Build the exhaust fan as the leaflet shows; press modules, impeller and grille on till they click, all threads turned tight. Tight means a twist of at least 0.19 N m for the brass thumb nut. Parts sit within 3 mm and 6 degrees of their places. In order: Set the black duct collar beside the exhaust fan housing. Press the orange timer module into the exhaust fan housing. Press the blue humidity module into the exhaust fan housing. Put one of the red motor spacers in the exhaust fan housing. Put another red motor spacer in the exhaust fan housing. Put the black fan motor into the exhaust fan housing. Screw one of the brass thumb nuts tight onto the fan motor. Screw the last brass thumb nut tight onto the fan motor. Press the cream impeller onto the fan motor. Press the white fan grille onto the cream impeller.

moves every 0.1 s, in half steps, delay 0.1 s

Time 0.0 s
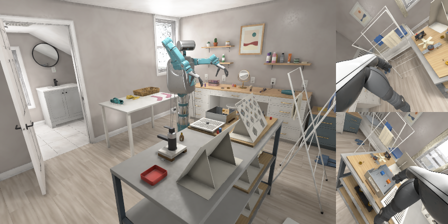C519 R562585695500600500591500459096t515488623i521606624m504606625e497484729 L648576781500600500409500541096t515512623i521394624m504394625e645540861

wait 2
R505498498500502496500
R513496495502502492500
R521494492501504487500
R528492487502506481500
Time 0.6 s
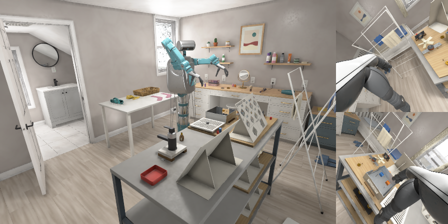C519 R565584695505600501590495457096t515488623i521606624m504606625e496486728 L648576781500600500409500541096t515512623i521394624m504394625e645540861

R535488481502510477500
R542486478504512473500
R547484476505514471500e470550470
R549484472506516469500e468560465
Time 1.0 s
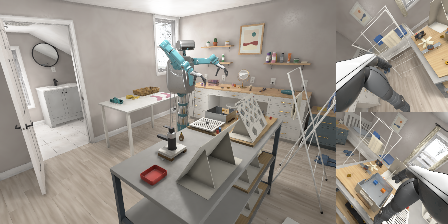C519 R574581690523597502585481450096t515488623i521606624m504606625e491494723 L648576781500600500409500541096t515512623i521394624m504394625e645540861

R552484469506518468500e470570461
R552486469510520469500e477576460
R554492475513520473500e483580461
R556496480517518477500e493584459
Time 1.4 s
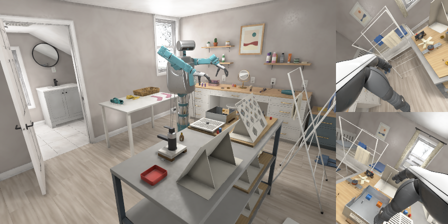C519 R586578684544590504571468437096t515488623i521606624m504606625e486509715 L647576781500600500409500541096t515512623i521394624m504394625e645540861

R558500490520516481500e504588460
R561506498522512486500e512592461
R566514505520504494500e528598460
R567522512511496505500e540596461
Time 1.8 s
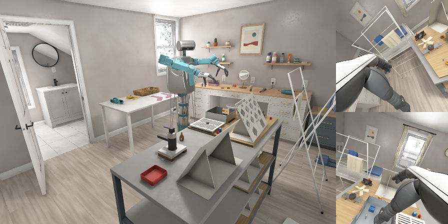C519 R599579683553584513562472427096t515488623i521606624m504606625e489528706 L647576781500600500409500541096t515512623i521394624m504394625e645540861

R563528516499486515500e551584467
R557530520490476522500
R552528525484468525500
R552522535481462526500e574544479
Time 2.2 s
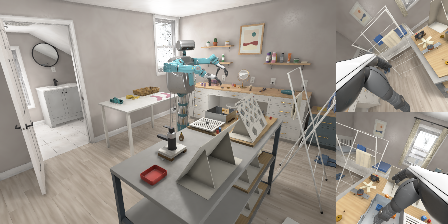C519 R611585688538591516576479439096t515488623i521606624m504606625e501544700 L648576781500600500409500541096t515512623i521394624m504394625e645540861

R549514545479456526500e576530485
R549502552480452524500e574520488
R542498555481450522500e572512492
R538490555483450518500e569500495
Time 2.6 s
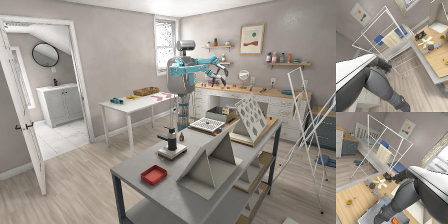C519 R620587698516598513595488471096t515488623i521606624m504606625e517549697 L648576781500600500409500541096t515512623i521394624m504394625e645540861

R531486552482452514500
R526482548485454513500
R521482541486460511500
R517484534489466508500e539490503
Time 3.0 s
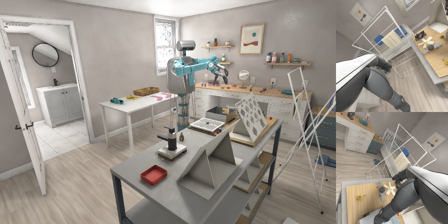C519 R625584708503600504600496505096t515488623i521606624m504606625e529548697 L648576781500600500409500541096t515512623i521394624m504394625e645540861

R511488527491474505500e528486502
R507490519494482504500
hold
R501498503
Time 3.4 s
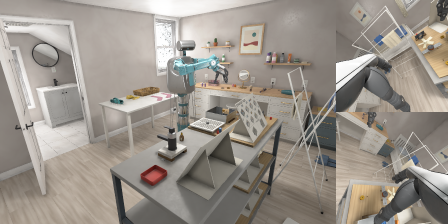C519 R627582712500600500598500519096t515488623i521606624m504606625e533546697 L648576781500600500409500541096t515512623i521394624m504394625e645540861

R500500500500500500500
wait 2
B500499499
B501496494
B503490486
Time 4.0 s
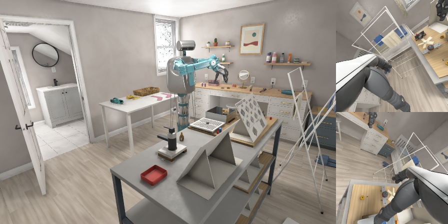C519 R626582711500600500598500518096t515488623i521606624m504606625e532546697 L647576780500600500409500542096t515512623i521394624m504394625e645540860

B505484477
B506478468
B507472459
B508466452
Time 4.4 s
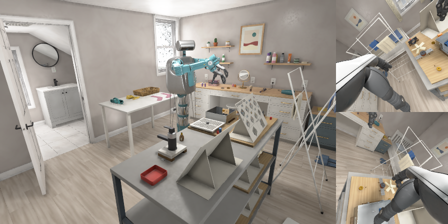C519 R613582694500600500600500508096t515488623i521606624m504606625e518546689 L640576761500600500414500550096t515512623i521394624m504394625e646540840

B509462445
B509458439
B510454433
B511450429
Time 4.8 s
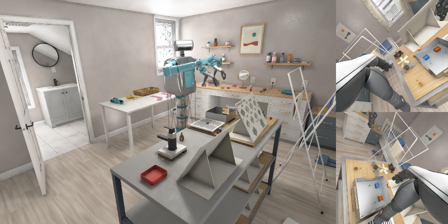C519 R582582664500600500599500490096t515488623i521606624m504606625e488546677 L621576725500600500424500565096t515512623i521394624m504394625e641540802

B511448425
B511446423
B512445421
B512444420
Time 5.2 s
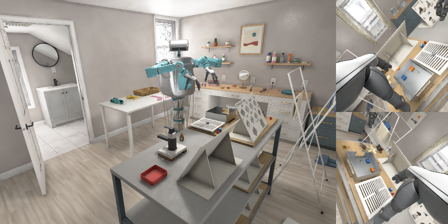C519 R535582635500600500594500467096t515488623i521606624m504606625e447546670 L588576685500600500442500581096t515512623i521394624m504394625e625540755

B512444420
B511445422
B511447424
B511450427
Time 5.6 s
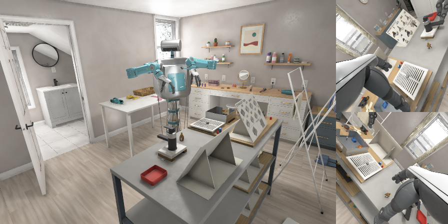C519 R481582618500600500583500445096t515488623i521606624m504606625e404546673 L544576654500600500463500593096t515512623i521394624m504394625e598540713

B510453432
B510457437
B509461443
B508465450
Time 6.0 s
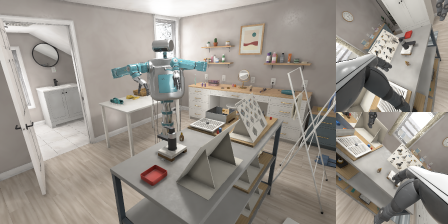C519 R435582614500600500571500429096t515488623i521606624m504606625e371546684 L504576637501600500482500598096t515512623i521394624m504394625e569540684

B507470457
B507476465
B505482474
B503488482
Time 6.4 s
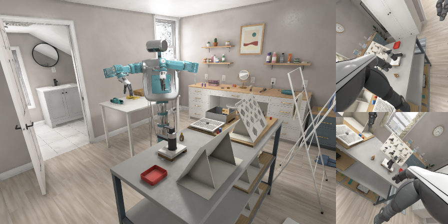C519 R409582616500600500563500422096t515488623i521606624m504606625e353546692 L480576631501600500494500600096t515512623i521394624m504394625e550540671

B502494491
hold
hold
hold
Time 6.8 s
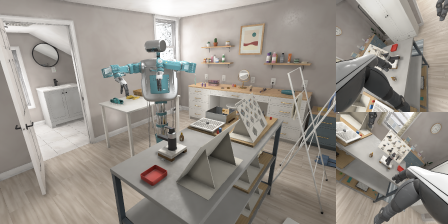C519 R406582617500600500561500421096t515488623i521606624m504606625e351546694 L478576630500600500495500600096t515512623i521394624m504394625e548540669

hold
hold
R500500500
hold
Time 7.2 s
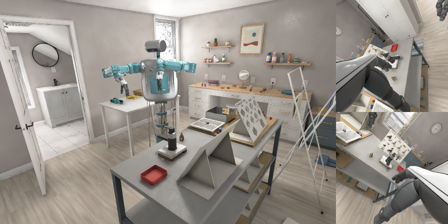C519 R406582617500600500561500421096t515488623i521606624m504606625e351546693 L478576630500600500495500600096t515512623i521394624m504394625e548540669

hold
hold
hold
B502498500
B506494501
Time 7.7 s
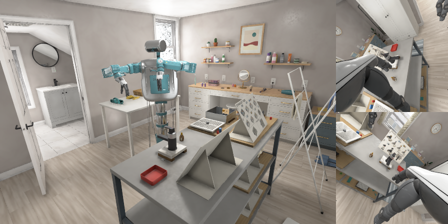C519 R406582617500600500561500421096t515488623i521606624m504606625e351546693 L478576630500600500495500600096t515512623i521394624m504394625e547540669

B510489502
B514484503
B518481503
B522477504
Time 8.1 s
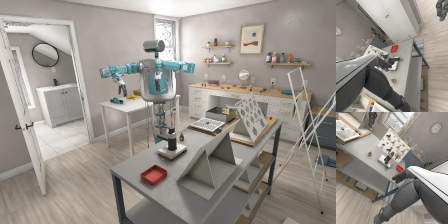C519 R401582610500600500562500422096t515488623i521606624m504606625e345546686 L472576624500600500494500600096t515512623i521394624m504394625e542540663

B525473505
B528470505
B531467506
B534463506
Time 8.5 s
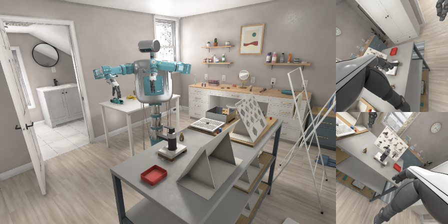C519 R391582596500600500563500423096t515488623i521606624m504606625e334546671 L462576611500600500493500600096t515512623i521394624m504394625e531540651

B537460507
B540458507
B542455508
B544453508
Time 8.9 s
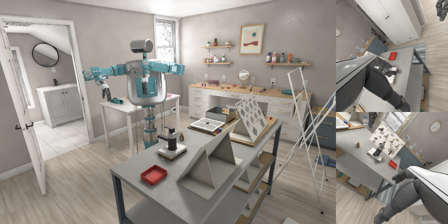C519 R377582575500600500565500424096t515488623i521606624m504606625e318546649 L447576592500600500490500600096t515512623i521394624m504394625e515540634

B545451508
B547450509
B548449509
B549448509
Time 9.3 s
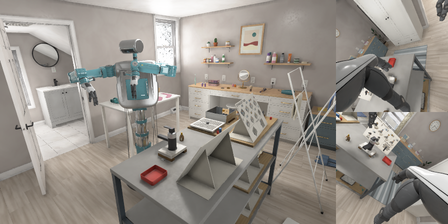C519 R360582551500600500567500426096t515488623i521606624m504606625e299546623 L430576569500600500488500599096t515512623i521394624m504394625e497540613

B549448509
B549447509
B549447509
B549448509
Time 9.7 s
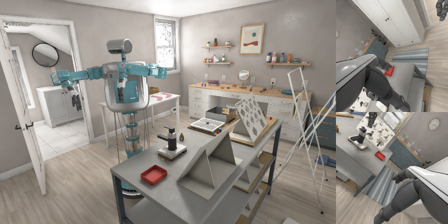C519 R343582525500600500569500428096t515488623i521606624m504606625e281546595 L413576545500600500485500599096t515512623i521394624m504394625e479540591

B548449509
B547450509
B546452509
B544453508
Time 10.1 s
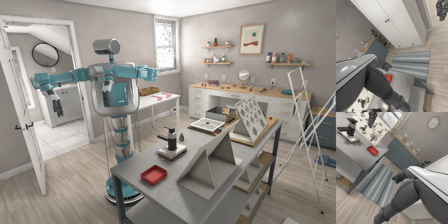C519 R329582499500600500571500430096t515488623i521606624m504606625e264546567 L398576521500600500482500598096t515512623i521394624m504394625e462540569

B542455507
B539458507
B537461507
B534464507
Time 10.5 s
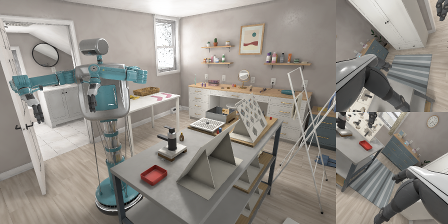C519 R316582477500600500573500431096t515488623i521606624m504606625e250546544 L385576501500600500480500598096t515512623i521394624m504394625e448540549

B531467506
B528470505
B525473504
B521477504
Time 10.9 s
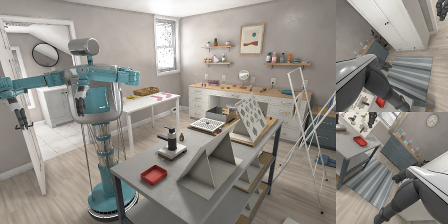C519 R308582460500600500574500432096t515488623i521606624m504606625e241546527 L376576486500600500479500598096t515512623i521394624m504394625e439540536

B517481503
B513486502
B510490502
B506494502
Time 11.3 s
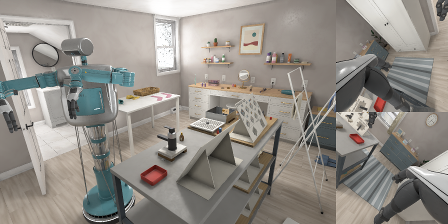C519 R304582453500600500574500433096t515488623i521606624m504606625e236546518 L372576478500600500478500597096t515512623i521394624m504394625e434540529

hold
B501497502
B503495504
B505491508
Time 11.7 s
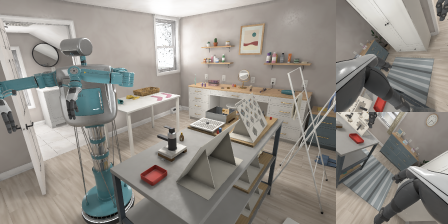C519 R304581452500600500575500434096t515488623i521606624m504606625e235546516 L372576478500600500477500597096t515512623i521394624m504394625e433540528

B507487512
B509484515
B511481518
B513478522
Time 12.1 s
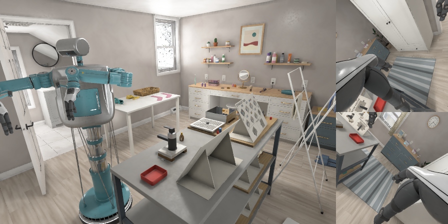C519 R304582444500600500578500437096t515488623i521606624m504606625e233546506 L371576473500600500473500596096t515512623i521394624m504394625e430540527

B515474525
B517471527
B518468530
B520466533
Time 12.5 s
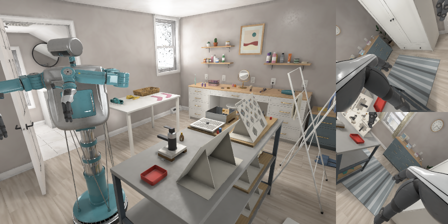C519 R307582431500600500583500444096t515488623i521606624m504606625e230546487 L370576466500600500465500594096t515512623i521394624m504394625e425540524

B522463536
B524460539
B525458542
B527456544
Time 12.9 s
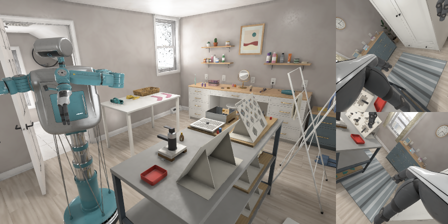C519 R312582413500600500589500454096t515488623i521606624m504606625e230546459 L371576455500600500454500589096t515512623i521394624m504394625e419540520

B529453546
B530450548
B531448550
B533447552
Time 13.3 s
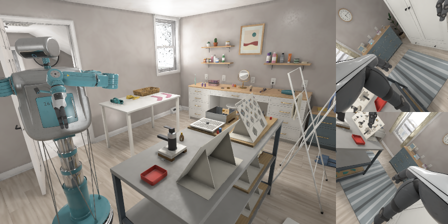C519 R321582392500600500595500468096t515488623i521606624m504606625e233546425 L373576442500600500441500581096t515512623i521394624m504394625e411540513

B534446554
B535444556
B536442557
B536441558
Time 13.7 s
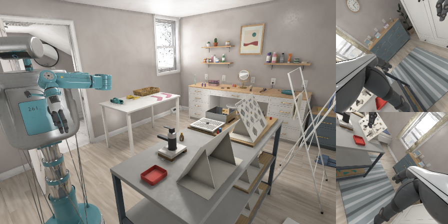C519 R336582369500600500599500484096t515488623i521606624m504606625e243546387 L379576428500600500428500569096t515512623i521394624m504394625e404540504

B537440559
B538439560
B539438561
B539437562
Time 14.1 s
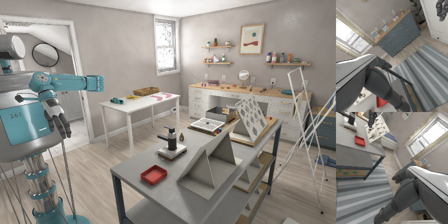C519 R356582348500600500600500503096t515488623i521606624m504606625e262546348 L387576413500600500416500555096t515512623i521394624m504394625e397540493

B539437562
B539437562
B539437562
B540438562
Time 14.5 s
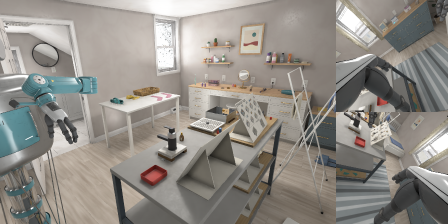C519 R380582330500600500598500522096t515488623i521606624m504606625e288546312 L398576400500600500407500538096t515512623i521394624m504394625e393540480

B540438562
B539438562
B538438561
B537439559
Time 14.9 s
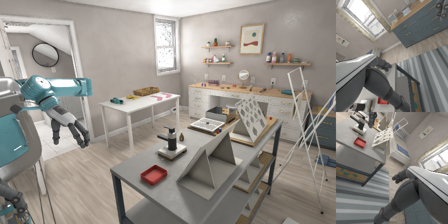C519 R408582317500600500591500540096t515488623i521606624m504606625e320546282 L412576390500600500402500519096t515512623i521394624m504394625e392540467

B536441558
B536442557
B535443556
B534445555
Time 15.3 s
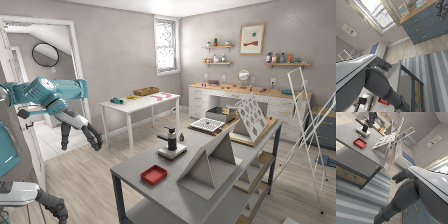C519 R435582311500600500583500556096t515488623i521606624m504606625e355546260 L426576383500600500400500502096t515512623i521394624m504394625e392540455

B533446553
B532448551
B531450549
B529452547
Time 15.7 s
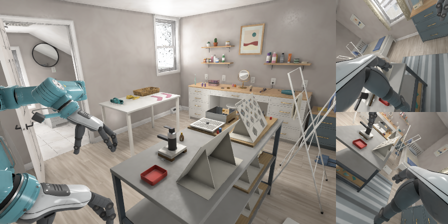C519 R460582309500600500573500568096t515488623i521606624m504606625e389546247 L440576378500600500401500486096t515512623i521394624m504394625e395540445

B527454545
B526457542
B524460540
B523462537
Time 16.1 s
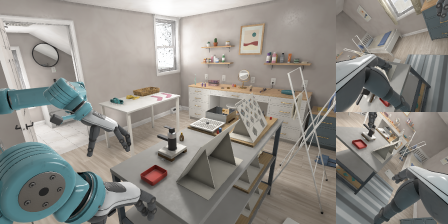C519 R481582310500600500563500578096t515488623i521606624m504606625e418546239 L452576377500600500404500473096t515512623i521394624m504394625e398540436

B521464534
B519467531
B517471529
B515474526
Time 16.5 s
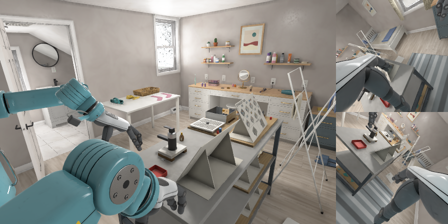C519 R496582313500600500555500583096t515488623i521606624m504606625e441546236 L461576376500600500407500463096t515512623i521394624m504394625e402540430

B513477523
B512480519
B510483516
B507486513
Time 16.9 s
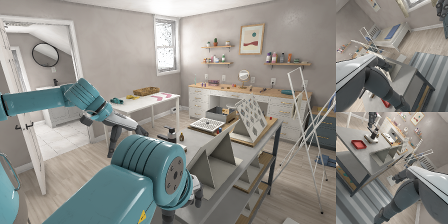C519 R506582316500600500550500587096t515488623i521606624m504606625e455546235 L466576376500600500409500458096t515512623i521394624m504394625e404540427

B505490510
B504494506
B502497503
B501498502
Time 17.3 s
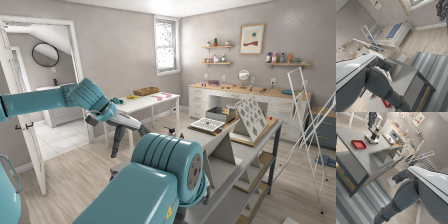C519 R509582317500600500548500588096t515488623i521606624m504606625e460546235 L468576377500600500410500456096t515512623i521394624m504394625e405540426

B501496503
B502492506
B504487510
B505483514
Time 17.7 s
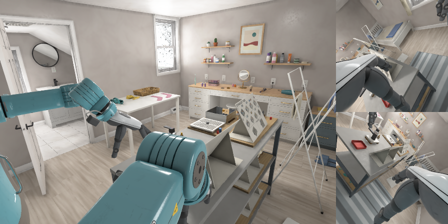C519 R511582317500600500546500589096t515488623i521606624m504606625e464546235 L469576376500600500411500454096t515512623i521394624m504394625e405540424

B506480517
B508476520
B509472523
B510469526
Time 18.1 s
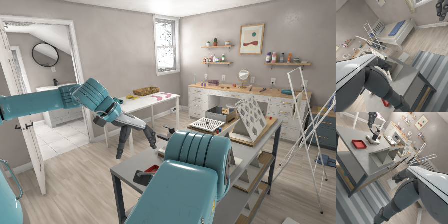C519 R519582318500600500541500591096t515488623i521606624m504606625e477546233 L473576375500600500414500449096t515512623i521394624m504394625e407540419

B511466529
B512462532
B514459535
B515456537
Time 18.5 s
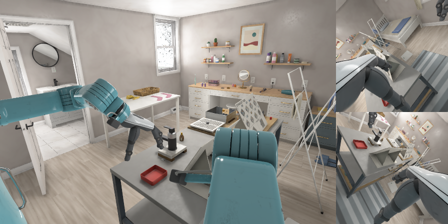C519 R531582321500600500532500595096t515488623i521606624m504606625e498546233 L480576373500600500420500441096t515512623i521394624m504394625e410540410

B516453540
B517450542
B518448545
B519445547
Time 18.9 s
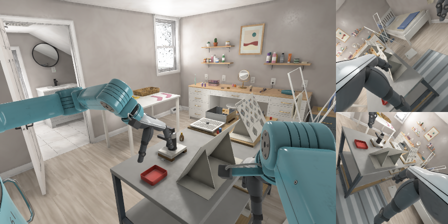C519 R547582328500600500519500598096t515488623i521606624m504606625e526546236 L490576372500600500428500431096t515512623i521394624m504394625e415540400

B520443549
B520441550
B521439552
B522437553
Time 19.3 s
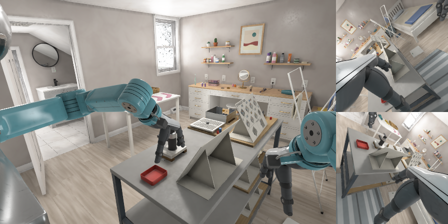C519 R565582337500600500504500600096t515488623i521606624m504606625e558546243 L501576373500600500440500420096t515512623i521394624m504394625e423540388

B523435555
B523434556
B524433557
B525432558
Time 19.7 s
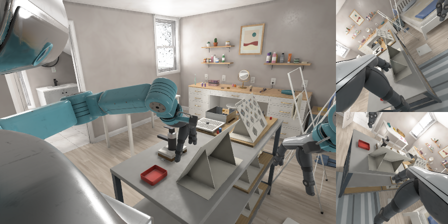C519 R583582351500600500486500599096t515488623i521606624m504606625e592546258 L514576376500600500454500411096t515512623i521394624m504394625e434540377

B525431559
B524430560
B525430560
B525430559
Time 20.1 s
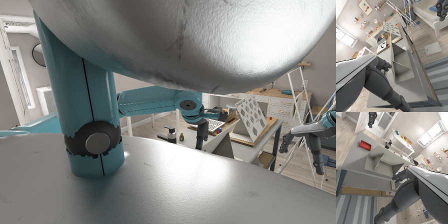C519 R599582370500600500468500595096t515488623i521606624m504606625e625546279 L527576381500600500471500404096t515512623i521394624m504394625e448540368

B525430559
B525431559
B525431559
B524432558
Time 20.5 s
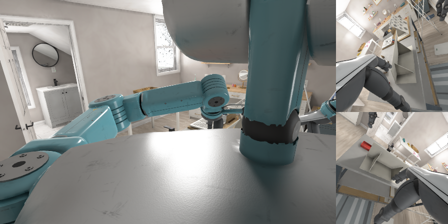C519 R611582391500600500452500587096t515488623i521606624m504606625e654546307 L539576388500600500489500401096t515512623i521394624m504394625e463540361

B523433558
B523434557
B523435555
B523437553
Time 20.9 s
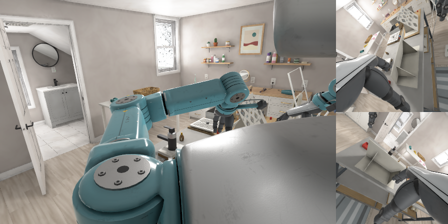C519 R619582412500600500437500578096t515488623i521606624m504606625e676546337 L548576397500600500507500400096t515512623i521394624m504394625e479540357

B522438552
B521440551
B519443549
B519445547
